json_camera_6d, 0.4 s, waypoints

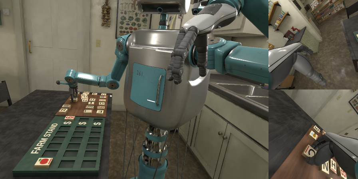R -456 68 1285, -8 96 26, -5 -27 96, 36, tips 15 22 124, 21 72 125, 4 73 125. L 113 -33 348, -9 96 27, 73 -12 68, 96, tips 15 12 123, 21 -106 124, 4 -106 125. Base. Camera 1234, 9 -96 -27
{"right": {"position": [-0.456, 0.068, 1.285], "rotation": [-0.995, -0.065, -0.072, -0.052, -0.269, 0.962], "gripper": 0.036, "thumb": [0.015, 0.022, 0.124], "index": [0.021, 0.072, 0.125], "middle": [0.004, 0.073, 0.125]}, "left": {"position": [0.113, -0.033, 0.348], "rotation": [-0.682, -0.253, 0.686, 0.726, -0.123, 0.676], "gripper": 0.096, "thumb": [0.015, 0.012, 0.123], "index": [0.021, -0.106, 0.124], "middle": [0.004, -0.106, 0.125]}, "base": [0.000, 0.000, 0.000]}

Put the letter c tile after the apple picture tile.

{"right": {"position": [-0.443, 0.044, 1.227], "rotation": [-0.948, 0.006, -0.317, -0.306, -0.279, 0.910], "gripper": 0.021, "thumb": [0.016, 0.039, 0.120], "index": [0.021, 0.062, 0.123], "middle": [0.004, 0.066, 0.123]}, "left": {"position": [0.114, -0.034, 0.347], "rotation": [-0.682, -0.253, 0.686, 0.726, -0.122, 0.676], "gripper": 0.096, "thumb": [0.015, 0.012, 0.123], "index": [0.021, -0.106, 0.124], "middle": [0.004, -0.106, 0.125]}, "base": [0.000, 0.000, 0.000]}
